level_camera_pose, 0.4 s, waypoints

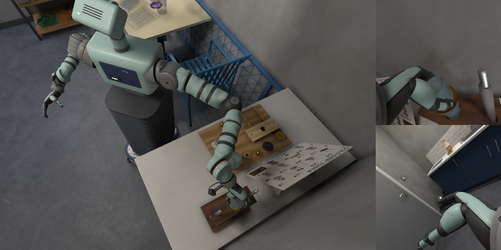R -681 918 573, 48 10 -87, -85 28 -44, 81, tips 13 -10 103, 18 89 104, 3 90 105. L 219 872 112, 0 94 -34, -93 13 35, 41, tips 17 -12 105, 17 -65 105, 4 -66 105. Base. Camera 1115, 2 88 48, 100 -3 0
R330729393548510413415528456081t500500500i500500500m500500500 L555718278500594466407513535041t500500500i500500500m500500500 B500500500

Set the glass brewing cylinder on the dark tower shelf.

L555719278504594465408516535027t501469491i500519496m500511497
